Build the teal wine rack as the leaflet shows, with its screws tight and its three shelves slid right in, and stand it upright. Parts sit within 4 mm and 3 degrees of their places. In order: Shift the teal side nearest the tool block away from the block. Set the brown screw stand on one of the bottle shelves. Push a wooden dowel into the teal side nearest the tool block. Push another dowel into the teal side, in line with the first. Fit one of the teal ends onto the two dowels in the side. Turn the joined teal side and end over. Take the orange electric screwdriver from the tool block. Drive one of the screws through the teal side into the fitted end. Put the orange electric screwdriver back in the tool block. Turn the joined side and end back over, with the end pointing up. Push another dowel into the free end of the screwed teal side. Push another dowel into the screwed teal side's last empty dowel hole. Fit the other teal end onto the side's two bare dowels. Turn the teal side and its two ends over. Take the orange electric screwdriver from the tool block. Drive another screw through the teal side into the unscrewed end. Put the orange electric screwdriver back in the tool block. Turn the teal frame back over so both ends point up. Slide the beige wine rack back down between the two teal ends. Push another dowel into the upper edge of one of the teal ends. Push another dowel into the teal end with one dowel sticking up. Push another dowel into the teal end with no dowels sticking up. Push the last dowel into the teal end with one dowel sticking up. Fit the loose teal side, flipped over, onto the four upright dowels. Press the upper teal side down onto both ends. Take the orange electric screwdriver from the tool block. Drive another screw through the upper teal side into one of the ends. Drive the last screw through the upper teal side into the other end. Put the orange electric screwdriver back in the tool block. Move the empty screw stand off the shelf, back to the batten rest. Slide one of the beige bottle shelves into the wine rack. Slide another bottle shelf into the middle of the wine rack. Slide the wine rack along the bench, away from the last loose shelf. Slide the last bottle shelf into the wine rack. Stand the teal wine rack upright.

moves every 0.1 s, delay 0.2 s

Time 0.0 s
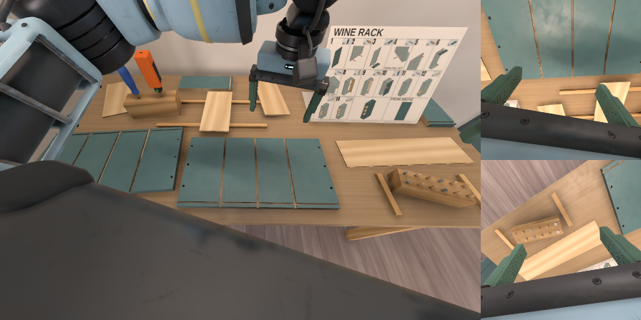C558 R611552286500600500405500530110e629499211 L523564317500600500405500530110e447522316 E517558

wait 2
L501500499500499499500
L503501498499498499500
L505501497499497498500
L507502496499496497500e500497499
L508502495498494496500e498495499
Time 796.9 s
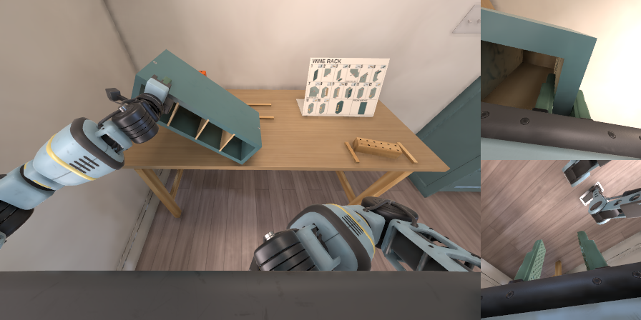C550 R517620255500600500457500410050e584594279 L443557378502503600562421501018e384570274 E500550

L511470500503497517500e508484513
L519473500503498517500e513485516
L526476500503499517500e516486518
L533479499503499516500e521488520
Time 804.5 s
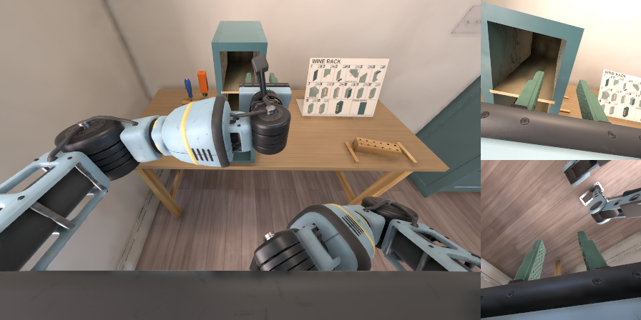C550 R517620255500600500457500410050e584595279 L515547355501499600600499499050e437555300 E500550

L502499474
L501499485
hold
hold
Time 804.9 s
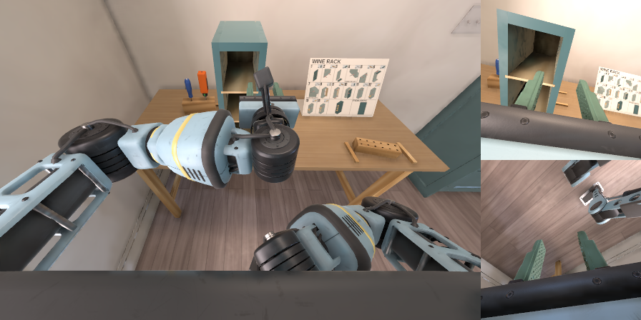C550 R517620255500600500457500410050e584595279 L515546343502499600600499498050e439555300 E500550

L500500500
hold
hold
hold
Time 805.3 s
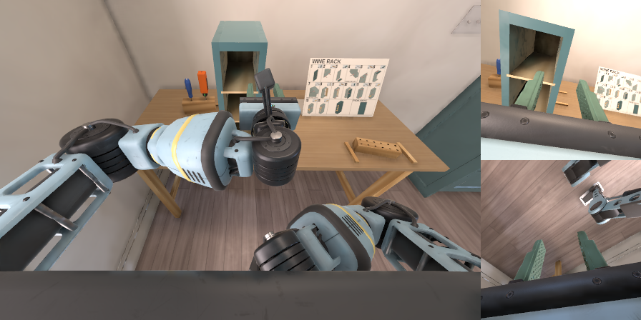C550 R517620255500600500457500410050e584595279 L515546342501499600600499499050e439555299 E500550

hold
hold
hold
hold
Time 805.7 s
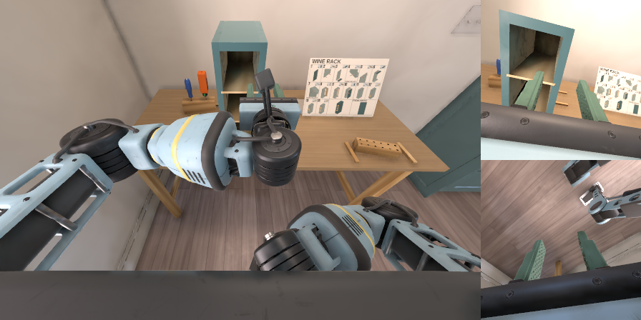C550 R517620255500600500457500410050e584595279 L515546342501499600600499499050e439555299 E500550

done
